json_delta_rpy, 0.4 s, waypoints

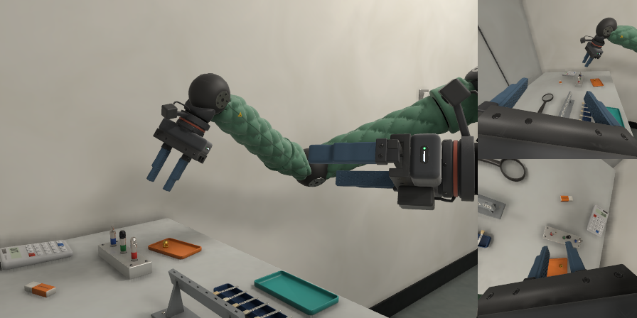R 950 -2 194, 50 14 -86, 82 -40 41, 32. L 688 365 284, 86 -51 -7, -49 -78 -40, 110. Camera 832 870 376, -5 -99 -16, -100 5 0

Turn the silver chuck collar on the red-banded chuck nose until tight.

{"done": true}
